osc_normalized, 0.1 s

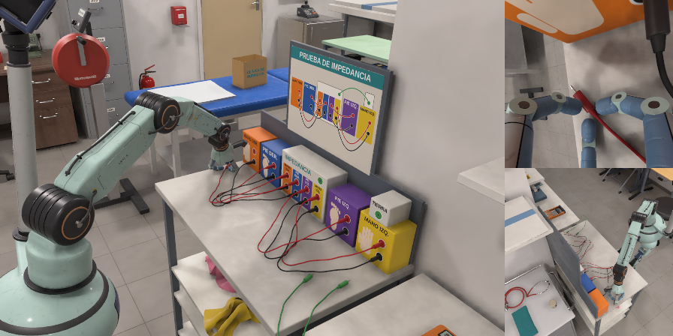R 615 430 866, 32 38 -87, -55 -67 -50, 20, tips 0 -18 132, 16 9 132, -16 9 132. Camera -59 -963 1677, 44 77 -47, 87 -49 1

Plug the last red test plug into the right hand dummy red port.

[0.000, 0.000, 0.000, 0.000, 0.000, 0.000, 0.71, 0.000, 0.000, 0.000, 0.000, 0.000, 0.000, 0.000, 0.000, 0.000]
